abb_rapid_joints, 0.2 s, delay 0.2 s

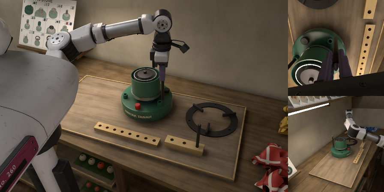R joints -14 111 80 90 69 100 6, 674 -289 240, 0 1 -100, -100 -9 0, 11. Torso joints 560. Base. Camera -163 -446 779, 77 22 -60, 23 -97 -5
MoveAbsJ [-14.4,110.7,80.3,89.6,68.9,99.7,6.0], vmax, fine, tool0;
g_MoveTo 11.0;
Set_torso [560.1];
Set_base [0.0,0.0,0.0];

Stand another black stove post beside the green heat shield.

MoveAbsJ [-16.3,109.1,81.6,88.7,71.0,98.9,9.5], vmax, fine, tool0;
g_MoveTo 0.0;
Set_base [-0.1,0.1,0.0];
